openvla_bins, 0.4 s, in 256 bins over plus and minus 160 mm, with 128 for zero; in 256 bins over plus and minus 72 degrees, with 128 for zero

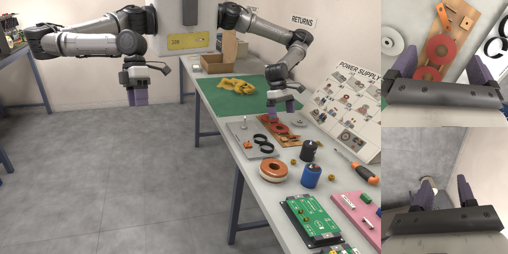R -161 -76 740, 7 99 13, 56 7 -83, 46. L 396 -62 1039, 19 97 17, -88 25 -40, 94. Base. Camera 1429, 0 -85 -52

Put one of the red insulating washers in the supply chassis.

128 128 128 128 128 128 125 128 144 138 128 127 128 255 128 128 128
